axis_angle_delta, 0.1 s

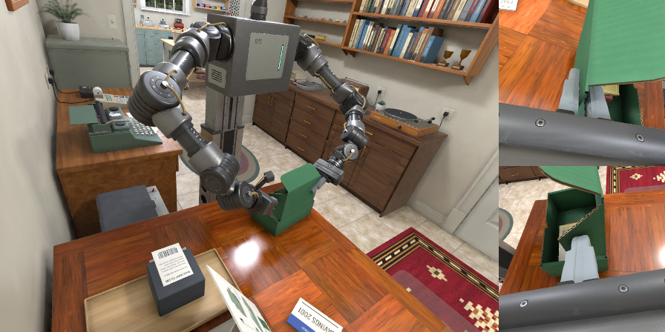R 490 -250 156, -5 87 -50, 100 6 0, 0. L 515 -60 145, -1 -87 -50, -100 1 0, 8. Base. Camera 874 -783 668, -59 62 -52, 66 74 13

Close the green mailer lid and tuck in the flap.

right position: -0.7 1.8 0.0; rotation: 0.38 -0.93 0.00 0.5
left position: 0.0 0.0 0.0; rotation: 0.26 -0.66 0.71 1.4; gripper: 0.4
base: 0.0 0.0 0.0
